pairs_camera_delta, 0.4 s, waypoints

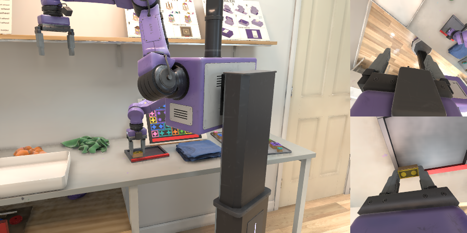R -195 182 1303, 0 97 23, 91 -9 40, 50. L -429 -235 919, 0 97 23, 72 -16 67, 94. Base. Camera 526, 0 -97 -23

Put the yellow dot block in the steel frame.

R: position x=-1 y=+13 z=+1 rotation rx=-0.1 ry=-0.1 rz=+0.3 grip=-6 | L: position x=+0 y=+0 z=+0 | base forward=+0 left=+0 turn_left=+0.0
